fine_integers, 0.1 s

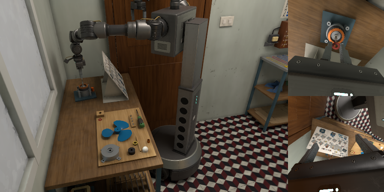R 311 45 534, -1 0 -100, -97 24 1, 110. L 591 424 177, 0 0 -100, 79 -61 0, 23. Base. Camera -556 1378 842, 45 -73 -52, -85 -52 -2
31057,4502,53374,19296,-24665,-43,11000,59064,42387,17683,28186,13837,-11,2309,0,0,0

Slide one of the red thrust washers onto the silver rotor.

31075,4494,53369,19296,-24665,-44,11000,59078,42404,17233,28208,13837,-13,1944,-1,1,4
